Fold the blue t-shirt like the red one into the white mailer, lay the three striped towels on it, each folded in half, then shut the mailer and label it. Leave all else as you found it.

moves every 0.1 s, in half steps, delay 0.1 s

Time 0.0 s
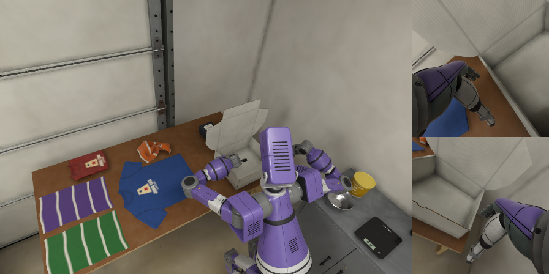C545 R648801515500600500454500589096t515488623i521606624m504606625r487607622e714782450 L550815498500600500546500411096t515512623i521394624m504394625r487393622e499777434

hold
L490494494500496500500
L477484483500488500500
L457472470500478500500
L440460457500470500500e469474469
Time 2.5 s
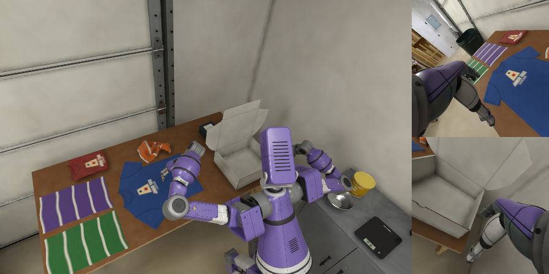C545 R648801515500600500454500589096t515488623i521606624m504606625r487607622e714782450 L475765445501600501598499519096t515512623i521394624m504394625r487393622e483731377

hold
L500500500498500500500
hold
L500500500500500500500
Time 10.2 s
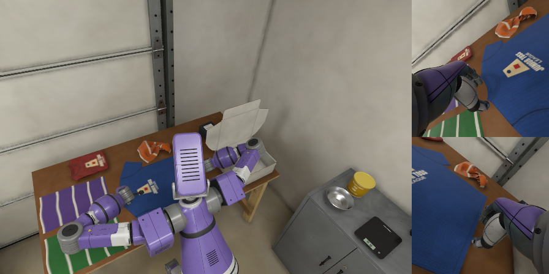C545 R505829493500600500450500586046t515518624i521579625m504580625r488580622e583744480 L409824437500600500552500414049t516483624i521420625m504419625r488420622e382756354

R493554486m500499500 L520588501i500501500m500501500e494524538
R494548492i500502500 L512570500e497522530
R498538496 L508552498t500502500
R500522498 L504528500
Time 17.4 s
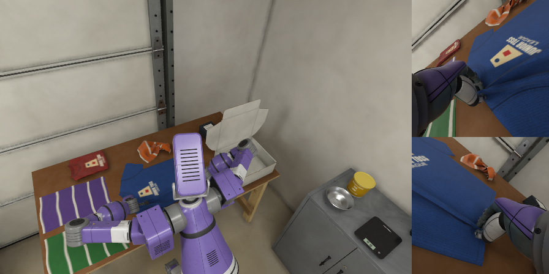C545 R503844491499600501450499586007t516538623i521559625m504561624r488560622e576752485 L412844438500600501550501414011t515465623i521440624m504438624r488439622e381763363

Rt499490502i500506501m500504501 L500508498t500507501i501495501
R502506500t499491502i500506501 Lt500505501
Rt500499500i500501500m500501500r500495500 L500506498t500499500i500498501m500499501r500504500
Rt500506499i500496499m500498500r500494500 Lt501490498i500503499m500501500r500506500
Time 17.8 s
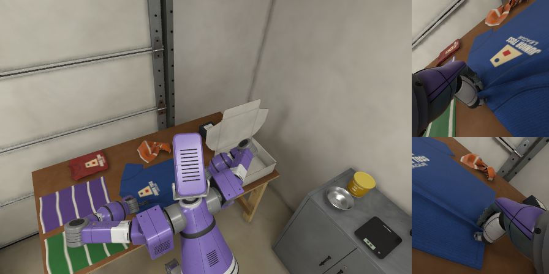C545 R503844491499600500450499586016t515533624i521564625m504564625r488564622e576752485 L412844437500600501550500414017t515469624i521438625m504437625r488436622e381763363

Rt501513497i500492498m500496499 Lt502481495i499509498m500504499
Rt502520493i499488496m500494498 Lt502478492i500511496m500506498
R500504500t503526488i499485494m500492497 Lt503474487i499515494m500508497
Rt503522489i499486495m500493498r500498500 Lt502477488i499515494r500502500
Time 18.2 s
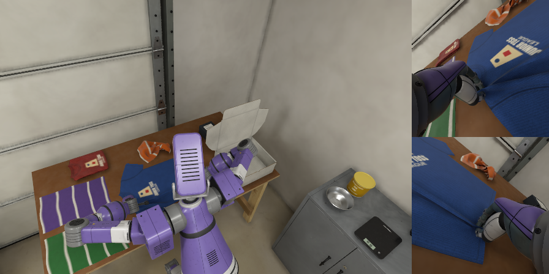C545 R503844491499600500450500586000t516543621i520558623m504559623r488559622e576752485 L412844438500600500550500414002t517458621i521442624m504441623r488441622e381763363

R500504500t504525486i500484493m500493497 L500506498t503474485i499518493m501508497
Rt504526485i500482493m501492497 Lt504472484i500519492
R500506500t504527485m501492497r500498500 Li500520492m501508497r500502500
R500506500t503525486 Lt503473485
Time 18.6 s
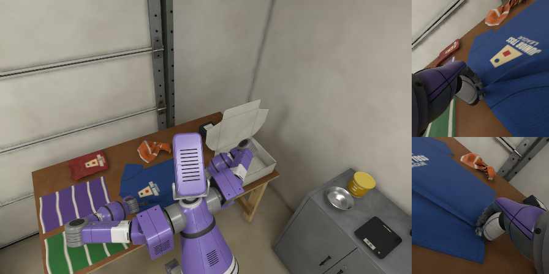C545 R503844491499600500450499586000t517544621i523557624m504558623r488557622e576752485 L412844437500600501550500414000t517457621i521442624m505442623r488443622e381763363

Rt503528484i497481492m500491496r500498500 L500508500t503471484m500508497r500502500
Rt503529484 Li501521491m500508497
hold
Ri499480491m501491496r500499500 L498506498t505470483m500509496r500501500
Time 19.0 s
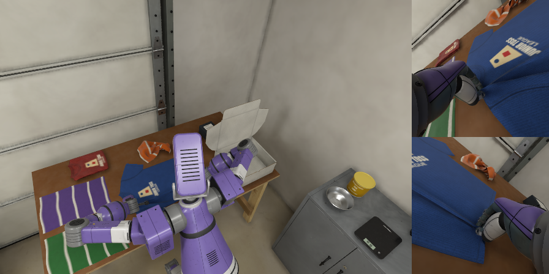C545 R503844490499600500449499586000t516544621i520558624m504558624r488555622e576752485 L413844438501600501550500413000t515457622i517442624m505443624r488445622e381763363

Rt504529483 Li503521491
Rm501490496
Ri499479491
Lt503469483i496521491r500501500
Rr500499500 Lm500509496
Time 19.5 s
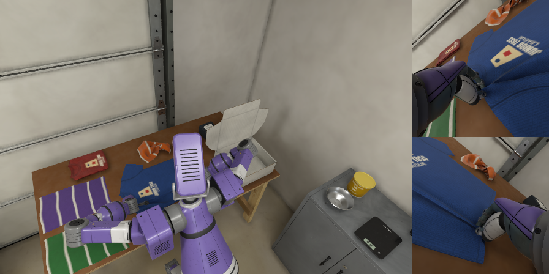C545 R503844490499600500450499586000t515544621i519558624m504557624r488554622e576752485 L412844437500600501550500414000t519458622i525443624m505443624r488446622e381763363

hold
Rt505530483 Lt501467482i491519492m500510496r500501500
hold
hold
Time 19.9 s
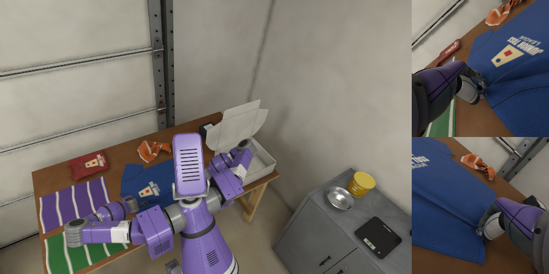C545 R503844490499600500449499586000t514544622i517558624m504557624r488553622e576752485 L413844438501600501550500414000t519458623i527444625m504443624r488447622e381763363

Lt501466480i492521490m501511495r500501500
Ri503478491m501490496 Lr500502500
R502504502
R504496502r500499500 L498500498
R504484502500500498500t506531482i503478490 L498488498t503466481i495523490
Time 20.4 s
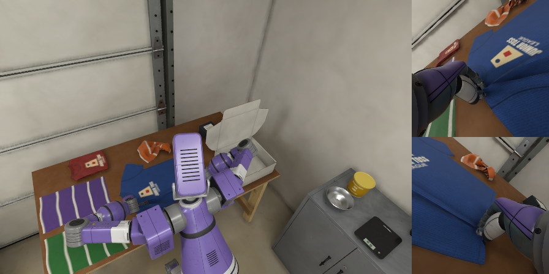C545 R503844491499600500450499586000t514544622i517557625m504556624r488553622e576752484 L413844438501600501550500413000t518458623i524443625m505444624r488449622e381763362

R500468502500500498500 L498470500498500502500i495523489
R500454502m500490495 L498454502
R500448502i500477490 L498448502t503466480i497524488m500511495
R498450502t504532482r500499500 L498450502
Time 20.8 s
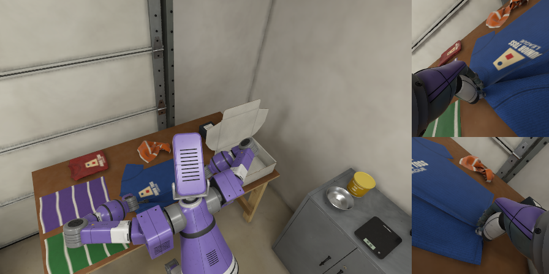C545 R504837491500600500450500586000t517544622i520557625m504555624r488553622e579747482 L412837438500600500550500413000t517457623i522443626m505444624r488449622e381760360

R498450502 L498450502
R498450504t504532481m501491496 L498450504e498474488
R500450502t504532481i498476489r500499500 L500450502
R500450502 L500448502
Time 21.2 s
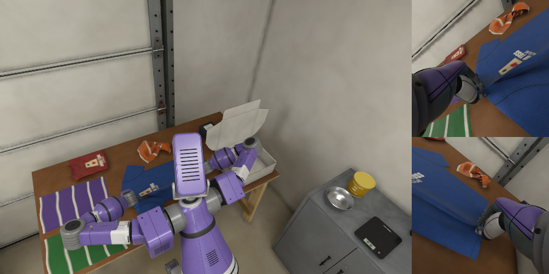C545 R503826492500600500450500586000t517544622i521558626m503554624r488552622e583742479 L412827438500600500550500413000t517458623i522443626m505445624r488449622e381756358

R498448502m501491496 L498450502
R498448502 L498450502
R498450504t503533481m501491496 L498450504
R498452504r500499500 L498450502
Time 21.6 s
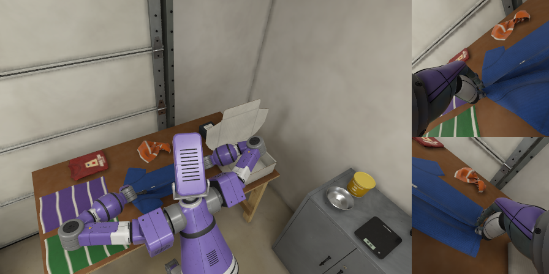C545 R503816492500600500450500586000t518544622i523557626m503553624r488551622e586737476 L412816438500600500550500413000t517458623i522443626m505445624r488449622e382752355

R498460502 L500460502
R500472500 L500472502
R500486500t503533480i496475488 L500486502
R500494500
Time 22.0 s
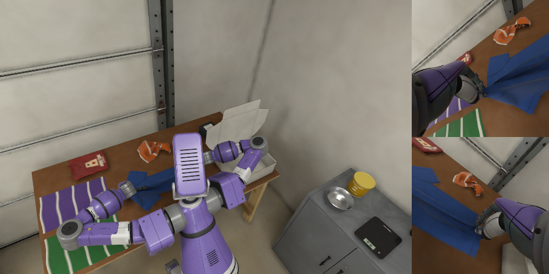C545 R503808492500600500450500586000t518545623i523558626m503553624r488550622e587735474 L411808439500600500550500413000t517458623i522443626m505445624r488449622e382750355

hold
hold
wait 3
R500498500 L500498500
R500490500 L500488498
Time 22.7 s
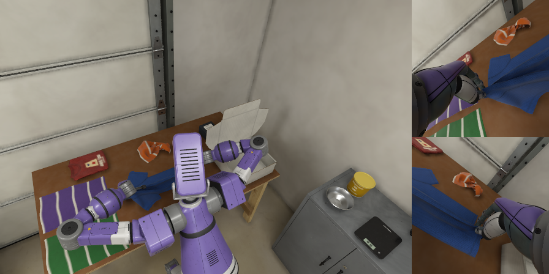C545 R503808492500600500450500586000t517545623i522558626m503553624r488550622e587735474 L412808439500600500550500413000t517458623i522443626m505445624r488449622e382750355

R500476500 L500474498
R502460498 L500460498e504480494
R502450498 L500450498
R502444498 L500444498
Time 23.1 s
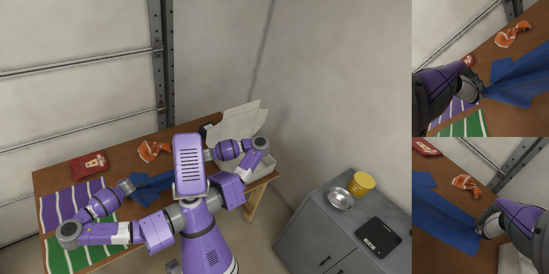C545 R503800492500600500450500586000t517545623i522558626m503553624r488550622e589732472 L412800439500600500550500413000t517458623i522443626m505445624r488449622e382747353

R500444498 L500444498
R500442498 L500442498
R500442498 L502442498
R502442498 L502442498
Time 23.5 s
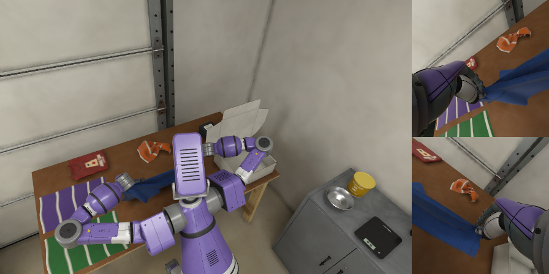C545 R503788492500600500450500586000t517545623i522558626m503553624r488550622e591729469 L412788438500600500550500413000t517458623i522443626m505445624r488449622e383744353

R502444500 L500444498
R502444500 L500442498
R500444498 L500444498
R500442498e500486490 L500442498
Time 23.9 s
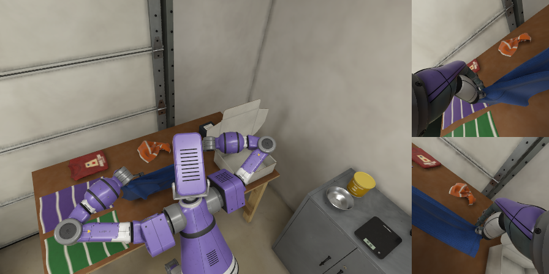C545 R504776491500600500450500586000t517545623i522558626m503553624r488550622e592725466 L412776438500600500550500413000t517458623i522443626m505445624r488449622e384740353

R500444498 L500444498
R502444498 L502444500e500490512
R502440498 L502442500e499490516
R502444498 L500442498e499490514
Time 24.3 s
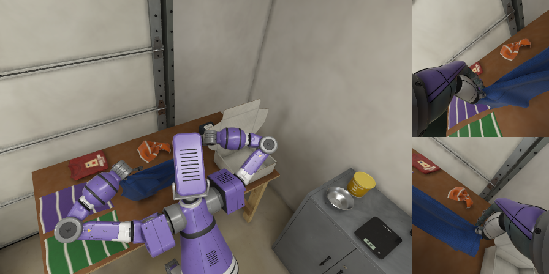C545 R504765491500600500450500586000t517545623i522558626m503553624r488550622e592722463 L412765437500600500550500413000t517458623i522443626m505445624r488449622e384737355

R500444498 L500442498e499490516
R500444498 L500444498e503484518
R502444498 L500446498
R502454498 L500454498
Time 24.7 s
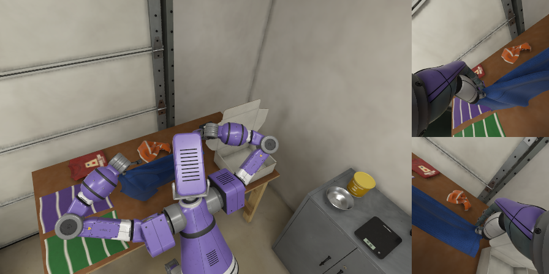C545 R504753490500600500450500586000t517545623i522558626m503553624r488550622e591717461 L412753437500600500550500413000t517458623i522443626m505445624r488449622e385734358

R500468500 L502468498
R500482500 L502482500
R500494500
hold
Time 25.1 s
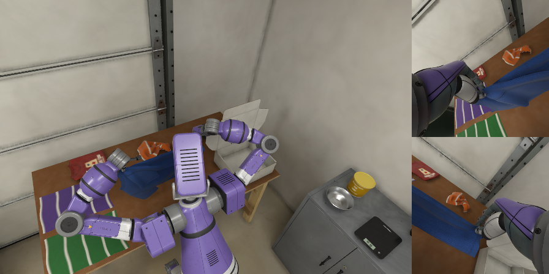C545 R504748490500600500450500586000t517545623i522558626m503553624r488550622e590715460 L413748437500600500550500413000t517458623i522443626m505445624r488449622e385732360

hold
hold
hold
hold
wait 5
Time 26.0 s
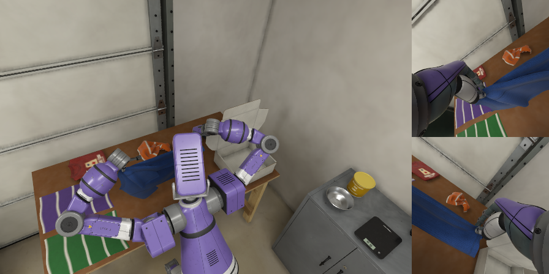C545 R504749490500600500450500586000t517545623i522558626m503553624r488550622e590715460 L413748437500600500550500413000t517458623i522443626m505445624r488449622e385732360

R498508506 L496506506
R493516514 L491516514
R487528521498500500500 L487528521502498500500
R483536529 L483536527
R483540531 L481540529
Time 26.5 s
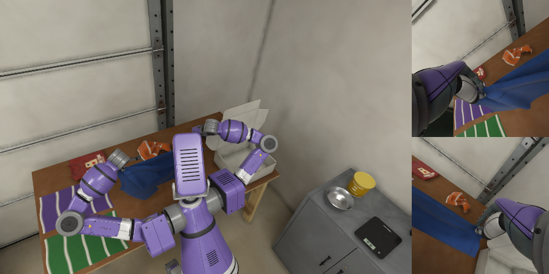C545 R502753493500600499450501586000t517545623i522558626m503553624r488550622e589716462 L411752440500600500551500414000t517458623i522443626m505445624r488449622e384734361

R483540529 L481540529
R485540529 L483538529
R483540529 L483540529
R483540531 L483540529500500500500
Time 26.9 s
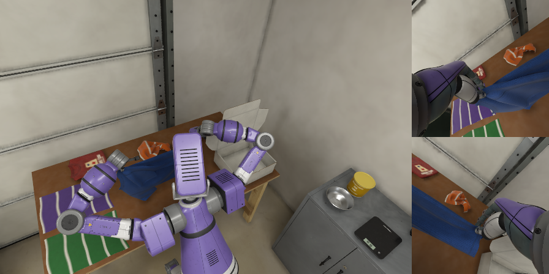C545 R499761500501600499450501586000t517545623i522558626m503553624r488550622e585716466 L407761446500600500551500414000t517458623i522443626m505445624r488449622e383738363

R483540531 L483540531e498508510
R483538529 L483540531
R483540529 L483540529
R483538529e481512521 L483540529
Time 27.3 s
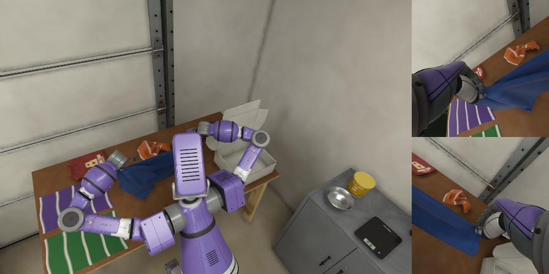C545 R495769506501600499450501586000t517545623i522558626m503553624r488550622e581717470 L403769453500600500551500414000t517458623i522443626m505445624r488449622e383740366

R483538529 L481538529
R483538531 L481536531
R481536535 L481534533
R481532535 L481532535
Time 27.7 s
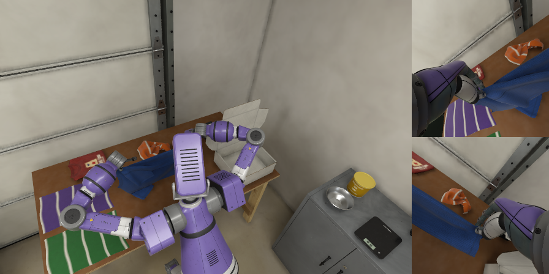C545 R491777512501600499450501586000t517545623i522558626m503553624r488550622e576719474 L399777459500600500551500414000t517458623i522443626m505445624r488449622e382743370

R479530535 L479532535
R478528537 L478530537
R478528539 L478528537
R478528539 L478528537e503504526
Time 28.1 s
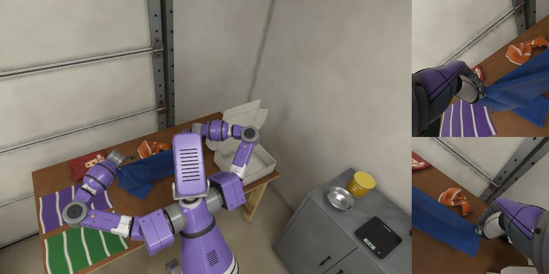C545 R487783520501600499450501586000t517545623i522558626m503553624r488550622e569720478 L395783466500600500551500414000t517458623i522443626m505445624r488449622e382745375

R478528539 L476528537e503504526
R478528537 L476528537e503506526
R478528537 L476530537
R478528537 L478528537
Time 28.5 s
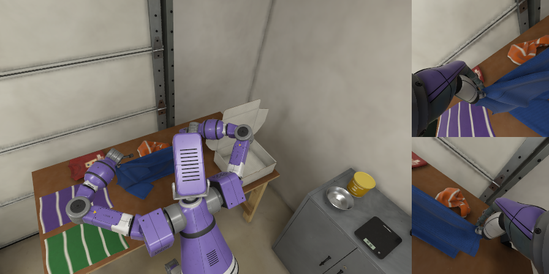C545 R482789528500600499450501586000t517545623i522558626m503553624r488550622e562722482 L390789474500600500551500414000t517458623i522443626m505445624r488449622e383746381

R478528537 L478528537
R483524531 L483522531
R487516523 L487516521
L494506512
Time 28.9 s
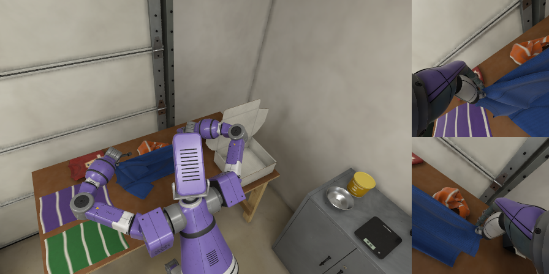C545 R478795535500600499450501586000t517545623i522558626m503553624r488550622e556725484 L386795481500600500551500414000t517458623i522443626m505445624r488449622e384749386

L498502504
R502500500
hold
hold
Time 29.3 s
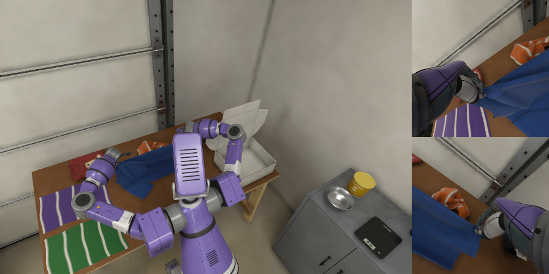C545 R478795536500600499450501586000t517545623i522558626m503553624r488550622e556725484 L386795482500600500551500414000t517458623i522443626m505445624r488449622e384749386

R500500500
hold
hold
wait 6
R504504494504500502500 L502504494504500502500
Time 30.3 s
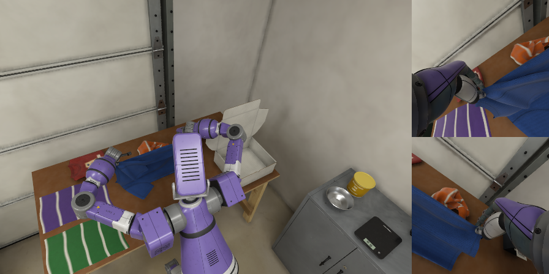C545 R478795536500600499450501586000t517545623i522558626m503553624r488550622e556725484 L386795482500600500551500414000t517458623i522443626m505445624r488449622e384749386

R506510488510500504500 L506510488508500504500
R511516482514502507500 L511518480512500506500
R513520477516500509500 L513522477516500509500
R515524473518500511500 L515524475516500511500
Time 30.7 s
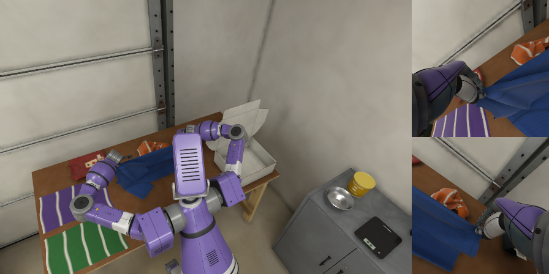C545 R479798533497600507450493586000t517545623i522558626m503553624r488550622e561726484 L387798480496600507550508414000t517457623i522443626m505445624r488449622e383751380

R515526473518500511500 L515526475516500509500
R515528477516500511500 L515526475516500509500
R513528477516500509500 L515528475516500509500
R515528475516500509500 L515526475516500509500
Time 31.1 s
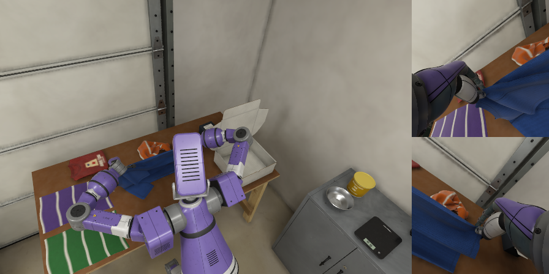C545 R482803528489598519451478585000t517545623i522558626m503553624r488550622e568732484 L390803475489598518550521416000t517457623i522443626m505445624r488449622e381756373

R515526477516500509500 L513526477516500509500e497516470
R513528479516500509500 L513528477516500509500
R513528479514500509500 L513530477514500509500
R513530479514500509500 L513532479512500508500
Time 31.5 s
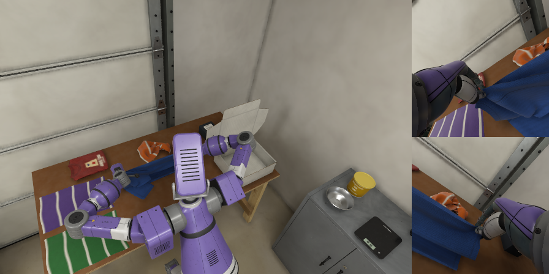C545 R484809524483594530453466581000t517545623i522558626m503553624r488550622e573740484 L393808470483594529548534419000t517457623i522443626m505445624r488449622e381760367

R513530481512500506500 L513530481512500506500
R511532480512500506500 L511532480512500506500
R511532482512500506500 L509532480512500506500
R511534480512500508500 L511534480512500506500
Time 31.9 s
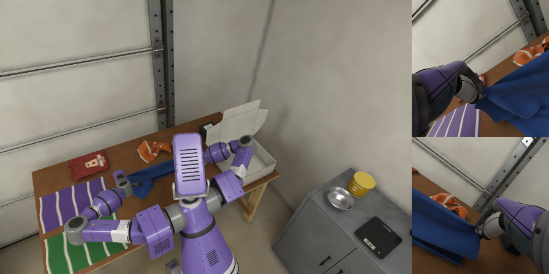C545 R487814520478590538455457578000t517545623i522558626m503553624r488550622e575747484 L395815466478590537546543422000t517457623i522442626m505445624r488449622e381765364

R511532480512500506500 L511530482512500506500
R509526484510500506500 L511526484510500506500
R506518490508498504500 L506518488508500504500
R504510494 L502510494
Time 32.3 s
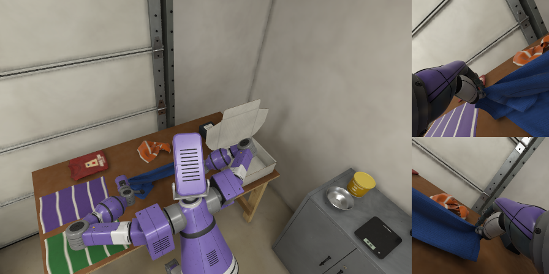C545 R488820517474586544457449574000t517545623i522558626m503553624r488550622e576753485 L397820463474586544544551426000t517457623i522442626m505445624r488449622e382770361

L500504498502500502500
hold
hold
hold
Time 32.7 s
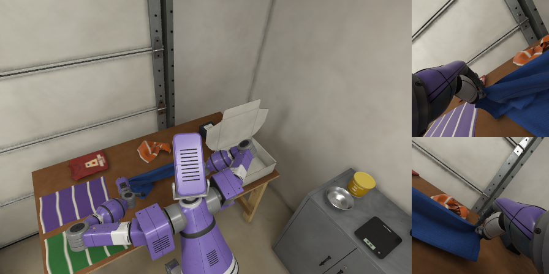C545 R489821516473585545457448574000t517545623i522558626m503553624r488550622e576753485 L397821463474585545543552426000t517457623i522442626m505445624r488449622e382770361

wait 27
R498494504506500502500 L498492504504500502500
R496486508510500506500e496498502 L496486508510500506500
R494478512516502511500e490492506 L494478512518500509500
R491470516521502513500 L491472516522500511500
